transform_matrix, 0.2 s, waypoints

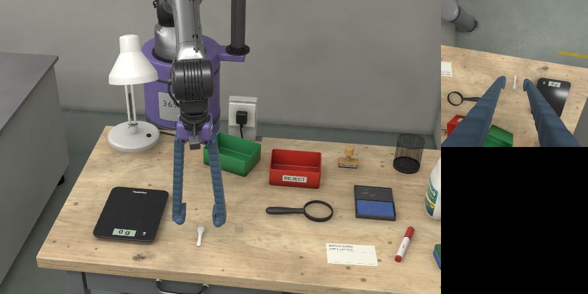R 884 214 1002, -9 0 -100, 4 -100 0, 72. Camera 2151 441 2074, -82 -11 -56, -13 99 0
matrix: 0.995 0.037 -0.094 0.884 0.037 -0.999 0.000 0.214 -0.094 -0.004 -0.996 1.002; gripper: 0.072

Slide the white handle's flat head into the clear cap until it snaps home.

matrix: 0.995 0.037 -0.094 0.884 0.038 -0.999 0.000 0.213 -0.094 -0.004 -0.996 1.002; gripper: 0.032
